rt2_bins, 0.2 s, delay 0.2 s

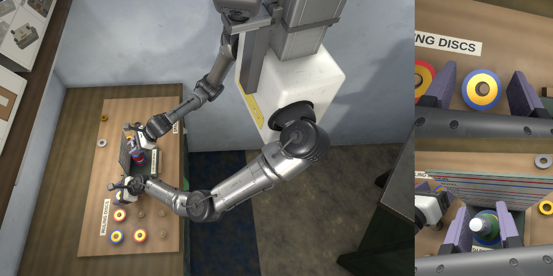R 525 -126 1017, 77 1 -64, 1 -100 0, 34. L 639 6 895, 74 -19 -65, -25 -97 0, 69. Base. Camera 391 515 2068, -15 -49 -86, -95 30 -1

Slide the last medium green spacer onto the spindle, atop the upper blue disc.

0 128 128 127 128 128 128 131 128 128 128 128 128 128 122 128 128 128
